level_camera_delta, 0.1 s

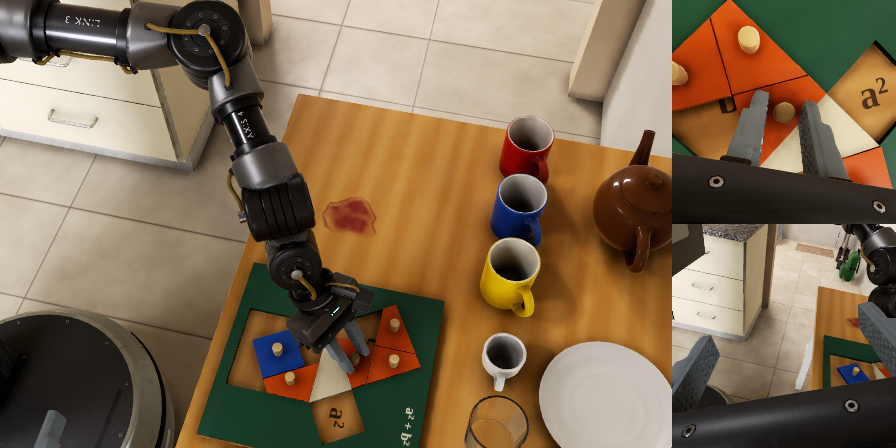R -348 791 251, 9 18 98, 93 -36 -2, 110. L 18 1079 453, 40 85 -34, -65 0 -76, 25. Camera 1117, -1 84 54, 100 1 0

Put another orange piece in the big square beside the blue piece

R500500500 L500500500500500500475
